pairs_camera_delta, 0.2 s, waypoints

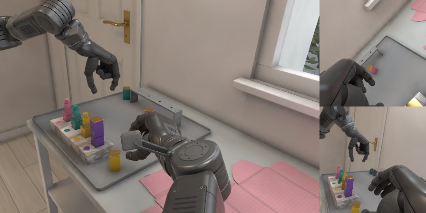R -55 76 551, -58 40 71, 13 -82 56, 36, tips 15 21 124, 21 72 125, 4 72 125, -12 73 122, -28 75 109. L -157 -53 738, -6 89 45, -86 18 -48, 22, tips 15 -21 124, 15 -73 126, 7 -43 74, -10 -40 66, -21 -39 60. Base. Camera 472, 5 -90 -44

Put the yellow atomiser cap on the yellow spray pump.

R: position x=+0 y=+0 z=+0 grip=+1 thumb thumb_x=+0 thumb_y=+0 thumb_z=+0 index index_x=+0 index_y=+0 index_z=+0 middle middle_x=+0 middle_y=+0 middle_z=+0 ring ring_x=+0 ring_y=+0 ring_z=+0 little little_x=+0 little_y=+0 little_z=+0 | L: position x=+16 y=+48 z=-30 rotation rx=-0.5 ry=+7.3 rz=+3.2 thumb thumb_x=-1 thumb_y=+0 thumb_z=+0 index index_x=+0 index_y=+0 index_z=+0 middle middle_x=+0 middle_y=+0 middle_z=+0 ring ring_x=+0 ring_y=+0 ring_z=+0 little little_x=+0 little_y=+0 little_z=+0 | base forward=+0 left=+0 turn_left=+0.0
